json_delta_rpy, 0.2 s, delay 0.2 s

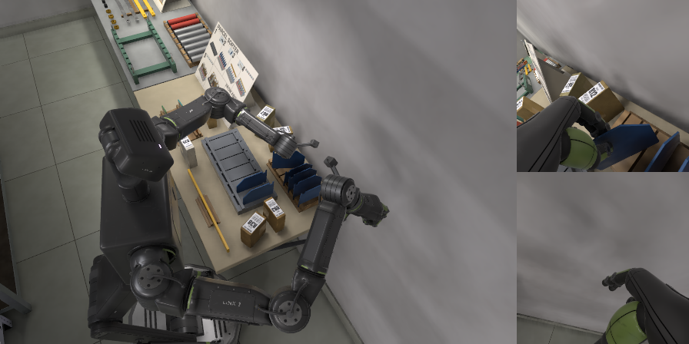R 602 -116 376, 0 0 -100, 100 0 0, 96, tips 15 -12 123, 23 106 124, 6 106 125, -10 40 66, -21 39 60. L 529 330 135, 11 5 -99, -13 -99 -6, 0, tips 15 -40 124, 24 -53 125, 6 -54 125, -9 -40 61, -21 -40 55. Base. Camera 201 -584 1326, 13 58 -81, 98 -21 1

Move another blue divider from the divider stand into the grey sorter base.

{"left": {"position": {"x": -15.3, "y": 9.3, "z": 3.1}, "rotation": {"roll": 0.2, "pitch": 0.7, "yaw": -14.3}, "little": {"little_x": -0.4, "little_y": 0.0, "little_z": -1.1}}}
